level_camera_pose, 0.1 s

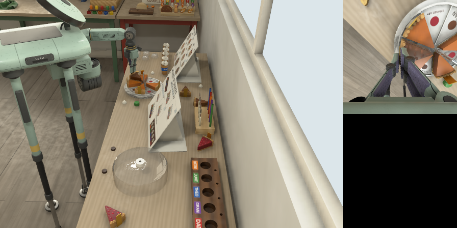R -241 944 1879, 0 100 0, 75 0 -66, 2. Base. Camera 1045, 1 57 82, 100 -2 0
R440736720500600500575500434002 B500500500

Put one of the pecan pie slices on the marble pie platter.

R440739720500600500575500434000
